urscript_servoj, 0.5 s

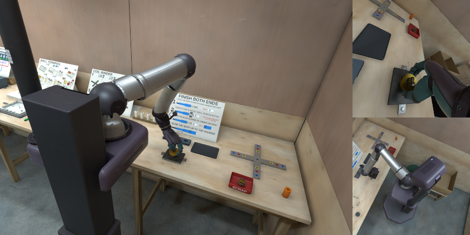R joints 22 81 31 91 96 -68 -7, 461 -91 50, 1 0 -100, -36 -93 0, 46, tips 16 16 124, 23 77 126, 6 76 125, -10 43 56, -22 42 51. Torso joints 906. Base. Camera -402 -387 786, 82 28 -50, 36 -93 7
servoj([0.3876, 1.4137, 0.5357, 1.5955, 1.6726, -1.1824, -0.1213])
rq_move(134)
set_thumb([0.016, 0.016, 0.124])
set_index([0.023, 0.077, 0.126])
set_middle([0.006, 0.076, 0.125])
set_ring([-0.010, 0.043, 0.056])
set_little([-0.022, 0.042, 0.051])
set_torso([0.906])
set_base([0.000, 0.000, 0.0000])

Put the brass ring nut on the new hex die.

servoj([0.4060, 1.4461, 0.5727, 1.5014, 1.8148, -1.2403, -0.0803])
rq_move(101)
set_thumb([0.015, 0.007, 0.125])
set_index([0.024, 0.084, 0.126])
set_middle([0.006, 0.084, 0.125])
set_ring([-0.010, 0.042, 0.057])
set_little([-0.022, 0.042, 0.052])
set_base([0.000, 0.000, 0.0001])
